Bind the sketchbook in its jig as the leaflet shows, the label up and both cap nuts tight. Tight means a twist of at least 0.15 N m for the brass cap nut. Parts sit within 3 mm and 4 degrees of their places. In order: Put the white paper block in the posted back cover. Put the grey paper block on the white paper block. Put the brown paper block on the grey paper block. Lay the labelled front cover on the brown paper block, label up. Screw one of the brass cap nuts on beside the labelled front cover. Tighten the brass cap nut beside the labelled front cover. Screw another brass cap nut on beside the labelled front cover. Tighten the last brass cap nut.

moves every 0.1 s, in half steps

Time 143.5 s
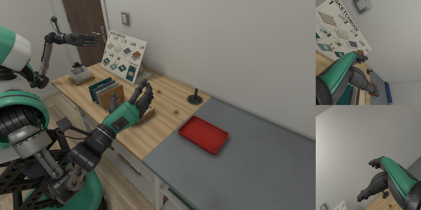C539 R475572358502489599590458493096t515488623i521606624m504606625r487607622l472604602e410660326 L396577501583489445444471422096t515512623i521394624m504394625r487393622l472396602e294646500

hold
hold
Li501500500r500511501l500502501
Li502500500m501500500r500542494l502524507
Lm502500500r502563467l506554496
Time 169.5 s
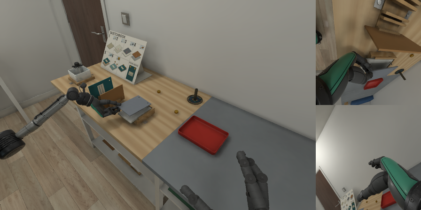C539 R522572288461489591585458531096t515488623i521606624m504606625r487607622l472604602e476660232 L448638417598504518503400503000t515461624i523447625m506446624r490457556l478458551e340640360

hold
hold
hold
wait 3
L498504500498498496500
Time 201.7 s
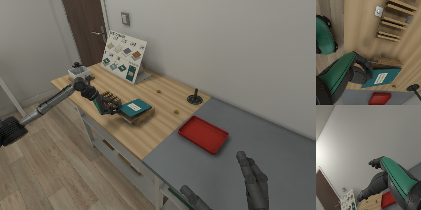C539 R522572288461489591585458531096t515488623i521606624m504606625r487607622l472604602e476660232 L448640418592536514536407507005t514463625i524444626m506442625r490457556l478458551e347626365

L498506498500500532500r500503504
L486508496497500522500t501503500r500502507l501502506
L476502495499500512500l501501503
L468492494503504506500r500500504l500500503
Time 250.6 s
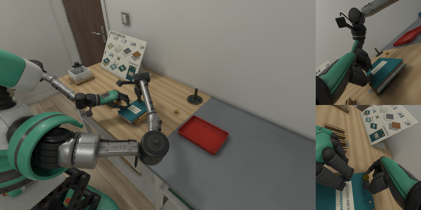C539 R469643441499600502480497598014t515526624i515567625m506543574r490540566l479539560e494617336 L454643423561576523429565474011t515465623i524439625m506440625r490460566l478461560e335603449

Ri500496500 Lt499523503
Rt500503500i500496500
Rt500503501i500496500
Ri499500500
Rt501506499i501492498l500500499
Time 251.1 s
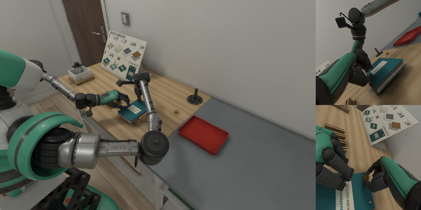C539 R469643441499600502480497598009t515529625i515564626m506543574r490540566l479539560e494617336 L454643423561576523429565474011t515465623i524439625m506440625r490460566l478461560e335603449

Rt501517494i503481493m500500498r500500497l500500498 Lt499522503
Rt503527488i506471487m500500497l501500497
Rt504529487i506470486m500500497r500500497
Rt504530487i506469485m500500497r500500497l501501497
Rt504531486i506468484m500500497r500500497 Lt499521504
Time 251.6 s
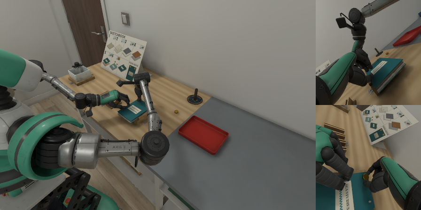C539 R470643441500600502480497598006t515532623i515562625m506543570r490540562l479539556e494617336 L454643423561576523429565474011t515465623i524439625m506440625r490460566l478461560e335603449

Rm500500497r500500497l500500498
Rm500500497r500500497l500500498
Rt505531486m500500497l500500498
R498500502500518500500 Lt499522503
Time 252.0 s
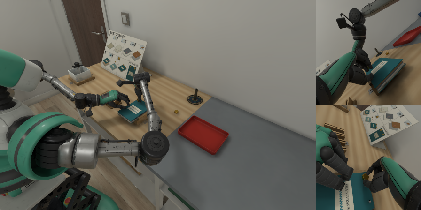C539 R470643441500600503480497598006t514532623i516562625m506543566r490540559l479540553e494617336 L454643423561576523429565474010t515464624i524439625m506440625r490460566l478461560e335603449

R496500502500548500500m500500497r500501498l500501498 Lt499523502
R494500501500568500500
R494500501500576500500
R496500504500576500500t510531486i505468484m500502499r499501499l500501499 Lt499523503
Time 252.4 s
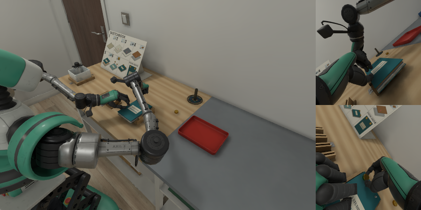C539 R469643440501600502524498597005t509533623i517562625m506543563r490541557l479541551e493617338 L454643423561576523429565474011t515465623i524439625m506440625r490460566l478461560e335603449

R496500504500576500500
R496500504500576500500t513531486r500502499 Lt499523503
R497500506500576500500e480502566
R497500506500576500500 Lt499524503
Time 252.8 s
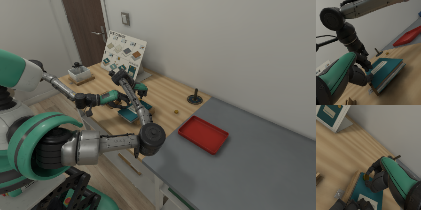C539 R469643441501600502571498570006t508532623i516561625m506545563r490543556l478541551e490619349 L454643423561576523429565474011t515465623i524439625m506440625r490460566l478461560e335603449

R497500506498576500500t515531486e469498573
R495500505498558498500
R495500505500528498500t517532485
hold
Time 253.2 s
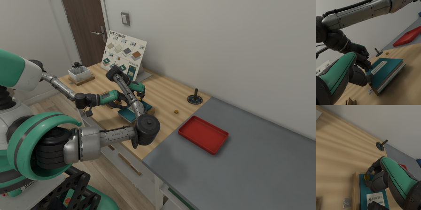C539 R469643441502600501593497538006t510532623i516561625m506545563r490543556l478541551e486619359 L454643423561576523429565474011t515465623i524439625m506440625r490460566l478461560e335602449

hold
R502500502498492502500t511523491i503477490e507492495
R502500502498484504500t503507498i501493498 Lt499523503
R502500500498480504500t499500500i501500500
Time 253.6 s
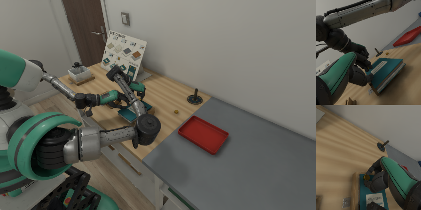C539 R469643441501600501590499543008t511531623i515562625m507545563r490543556l478541551e487618358 L454643423561576523429565474011t515465623i524439625m506440625r490460566l478461560e335603449

R502498498500482504500t499499500i501501500
R502498498500490502500t499499500i500501500
R502500500t499498500i500501500
Rt501495500i500504500m500499502r500499502l500499501 Lt499522503
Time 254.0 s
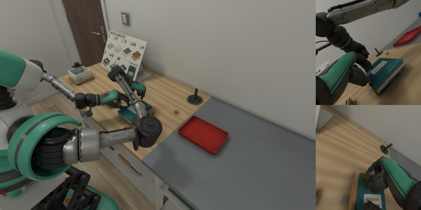C539 R469642440500600500586500550011t510529623i516565625m506545563r490543556l478541551e488618356 L454643423561576523429565474011t515465623i524439625m506440625r490460566l478461560e335603449

R504502502500494500500t503495501i500505500m500498506r500499504l500499503
R504502500500464500500i499504500m500498507l501498506
R504502500500434500500t503499501i499500500m500499507r500499506
R502502500500420502500m500500505l500500503
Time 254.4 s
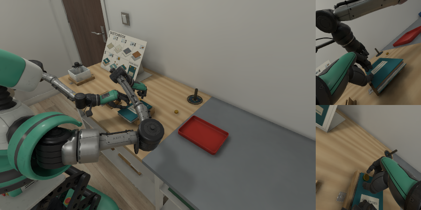C539 R469643440500600500571500570017t513524624i515570625m507543570r490541561l479539556e490618350 L454643423561576523429565474011t516465623i524439625m506440625r490460566l478461560e335603449

R502500502500416502500m500500502r500499505l500500503e519488438
R502502502500414500500m500501502r500500502l500500502
R504500500500416500500r500500502
R504502500500416502500l500500501 Lt498521503
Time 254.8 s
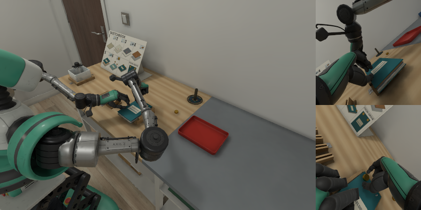C539 R469643440501600499518501598017t514524625i515569625m507543573r490541565l479539559e493616339 L454643423561576523429565474011t515465623i524439625m506440625r490460566l478461560e335603449

R504502502502420502500
R504502502506450503500
R504502502506482503500
hold
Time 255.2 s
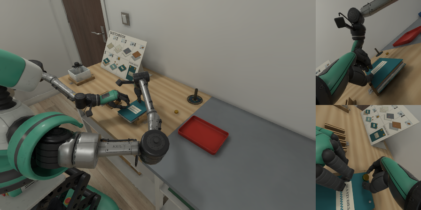C539 R469643440500600502480498598017t514524625i515569625m507544574r490541566l478539559e494616337 L454643423561576523429565474011t515465623i524439625m506440625r490460566l478461560e335603449

hold
hold
hold
R500502500502500500500 Lt499520503
hold
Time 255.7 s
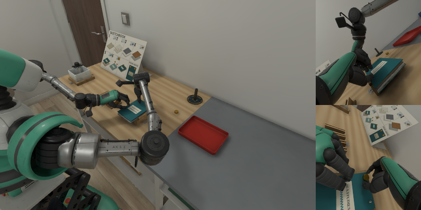C539 R469643440499600503480497598017t514524625i515569625m507544574r490541566l478539559e494616336 L454643423561576523429565474011t515465623i524439625m506440625r490460566l478461560e335603449

R502502500 Lt499520504
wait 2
Rt501504500i500497500
Rt501507500i500495500 Lt499522503
Ri500495500
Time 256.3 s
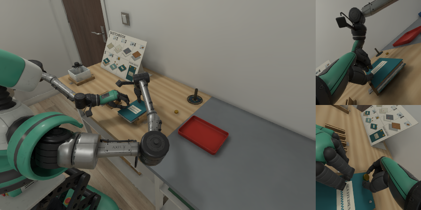C539 R469643440499600503480497598012t515528625i515566626m507544574r490541566l478539559e494616336 L454643423561576523429565474010t515464624i524439625m506440625r490460566l478461560e335603449

Rt500506500i500495500 Lt499523502
Rt500506498i501494498
Rt501520493i503481493m500500498r500500498l501500498
Rt503532486i505469486m500500497r500500497 Lt498523503
Rt504535483i507466483m500500497l501500497 Lt498523503
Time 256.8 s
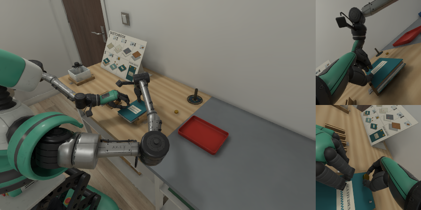C539 R469643440499600503480497598007t516532624i516563625m507544572r491541564l479539558e494616336 L454643423561576523429565474010t515465623i524439625m506440625r490460566l478461560e335603449

Ri506466483m500500497r499500497 Lt498524503
Rt503534484m500500497r499500497l500500498
Rm500500497r500500497l500500498
Rm500500497r500500497l500501498
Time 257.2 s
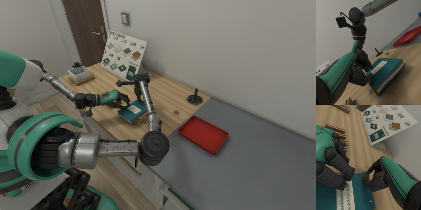C539 R469643440499600503480497598006t516532624i515563625m507544568r490540561l479539555e494616336 L454643423561576523429565474011t515465623i524439625m506440625r490460566l478461560e335603449

Lt498525503
R502502502500504500500m500500497r500501497l500501498
R500502502498528500500
R498502502498556500500m500500497r500501498l500501498
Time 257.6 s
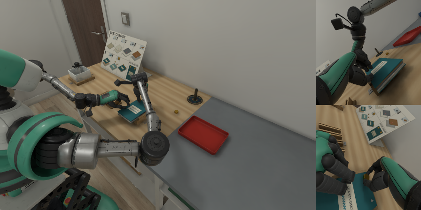C539 R469643440500600502494498600006t514533624i515563625m507544564r490541558l478541552e494616336 L454643423561576523429565474011t515465623i524439625m506440625r490460566l478461560e335603449

R498500504500568500500 Lt498525503
R498500504500570500500 Lt498526503
R499500506500570500500t510534484m500501499r500501499e494500538
R501500506500572500500
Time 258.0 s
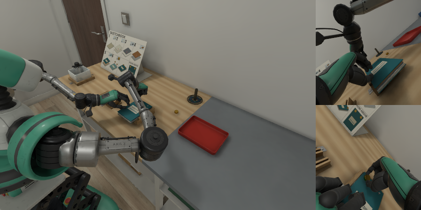C539 R468643441501600502544497590005t505533623i517561625m507545562r490542556l478541551e493617341 L454643423561576523429565474011t515465624i524439625m506440625r490460566l478461560e335603449

R504500504500572500500t517534484i505468484r499501499
R502500504500572500500
R502500504498570500500t519534484
R502500504498566500500
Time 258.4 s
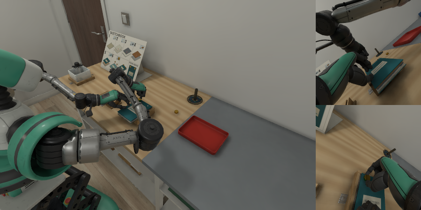C539 R468643441502600502583498556005t506533623i517561625m507545562r489543556l478541551e489618352 L454643423561576523429565474011t515466624i524439625m506440625r490460566l478461560e336603449

R500500504498542500500
R500500504498516500500t519535483i505469484
hold
hold
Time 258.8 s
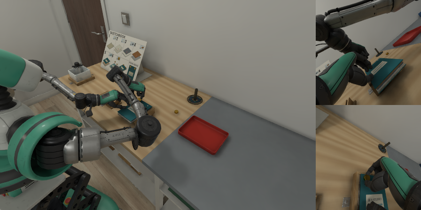C539 R469643441502600501589497545006t510532624i516561625m507545562r489543556l478541551e487619358 L454643423561576523429565474011t515466624i524439625m506440625r490460566l478461560e335603449

R502500500498492502500t514528489i504476490e505492493
R502500500498484502500t503510497i501491497
R502500498498482504500t497500500i501500500
R502500498498484504500t497499500i501501500
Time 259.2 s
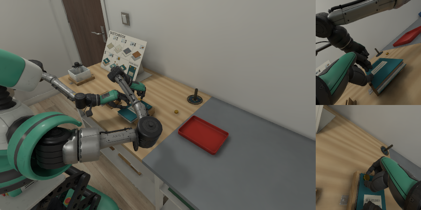C539 R469643441501600500584499554009t510530624i516564625m507545562r489543556l478541551e488618355 L454643423561576523429565474011t515466624i524439625m506440625r490460566l478461560e335603449

R504500498i501501500
R502500498500496502500t499498499i500501499
Rt500494499i500504499m500499502r500499501l500499501
R502502502500494500500t503494500i499506500m500499506r501497503l500499504
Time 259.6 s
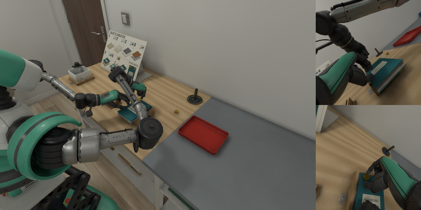C539 R469642440500600500582500557015t509526623i516567625m507544564r490542557l478541552e489618354 L454643423561576523429565474011t515466624i524439625m506440625r490460566l478461560e335603449

R504502502500468500500t505496501m499500507r500498506l500499503
R504502502498438500500i499501501m499500506l501499506
R504500500500424500500t503501500i500498500m500500505r500500503l501499504
R502502500500420502500t502501500m500500502r500500502l501499504
